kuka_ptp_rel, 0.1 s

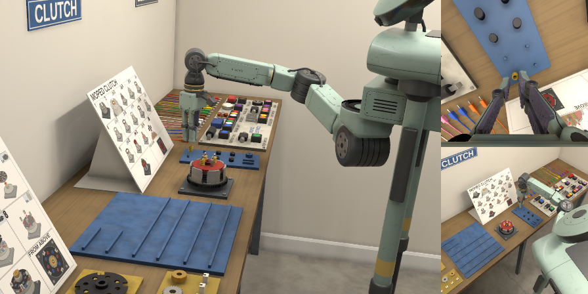R joints 54 101 -83 82 -80 99 -142, 788 -115 886, 0 0 -100, 13 99 0, 16. Torso joints 581. Base. Camera -13 1371 1426, 40 -86 -32, -89 -44 6

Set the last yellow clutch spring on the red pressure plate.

PTP_REL {A1 0.05, A2 -0.33, A3 -0.24, A4 0.17, A5 -0.25, A6 -0.29, A7 0.02}
